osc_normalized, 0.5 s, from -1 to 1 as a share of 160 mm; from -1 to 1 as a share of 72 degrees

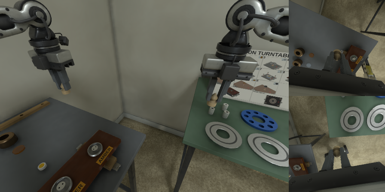R 459 -170 1028, 0 0 -100, -18 -98 0, 19. L 475 329 1028, 0 0 -100, -18 -98 0, 19. Base. Head 6 34. Camera 129 9 1240, 82 9 -56, 10 -99 0

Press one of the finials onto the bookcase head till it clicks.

[0.000, 0.000, 0.000, 0.000, 0.000, 0.000, 0.99, 0.000, 0.000, 0.000, 0.000, 0.000, 0.000, 1.00, -0.292, -0.001, 0.011, 0.000, 0.000]
